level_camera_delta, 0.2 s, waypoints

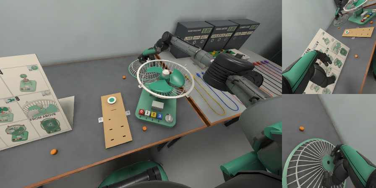R 59 414 596, -1 100 1, -89 -1 46, 34, tips 15 13 109, 15 80 110, 6 43 74, -10 40 66, -21 39 60. L -441 201 17, 0 100 0, -28 0 -96, 39, tips 15 -20 124, 24 -74 125, 6 -74 125, -10 -40 66, -21 -39 59. Base. Camera 446, 4 77 63, 100 -5 0

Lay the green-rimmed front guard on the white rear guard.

R500506500500500500494t501506498i501495498m500500500r500500500l500500499 L500500502500500500499t500500500i500500500m500500500r500500500l500500499 B500500500
